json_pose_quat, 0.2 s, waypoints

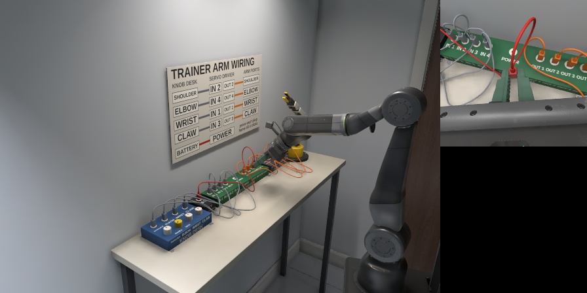R 540 -167 932, 72 3 -70, 3 -100 0, 11. Base. Camera 247 1079 1463, 32 -89 -34, -94 -33 -1
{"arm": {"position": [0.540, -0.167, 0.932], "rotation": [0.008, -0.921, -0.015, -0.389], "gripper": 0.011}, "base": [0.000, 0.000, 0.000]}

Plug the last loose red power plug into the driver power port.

{"arm": {"position": [0.539, -0.165, 0.932], "gripper": 0.000}}
